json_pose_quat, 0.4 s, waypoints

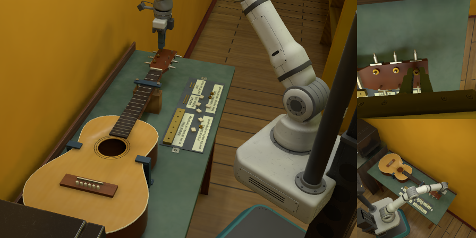R 703 -31 136, 0 0 -100, 47 -88 0, 12. Base. Camera -342 1083 940, 51 -61 -61, -74 -67 5
{"arm": {"position": [0.703, -0.031, 0.136], "rotation": [0.001, -0.970, -0.242, 0.001], "gripper": 0.012}, "base": [0.000, 0.000, 0.000]}

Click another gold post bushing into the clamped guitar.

{"arm": {"position": [0.703, -0.031, 0.120], "gripper": 0.000}}
